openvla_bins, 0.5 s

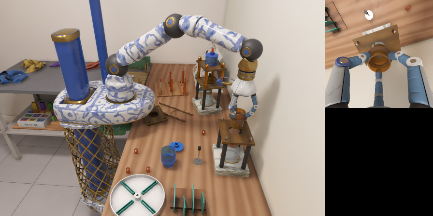R 304 17 891, 1 86 51, 81 -31 50, 48, tips 0 -31 147, 28 17 146, -28 16 146. Base. Camera 762, -1 -85 -53

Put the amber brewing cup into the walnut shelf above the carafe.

128 148 140 127 128 128 59 128 128 127 128 127 127 128 128 128 128 128 128
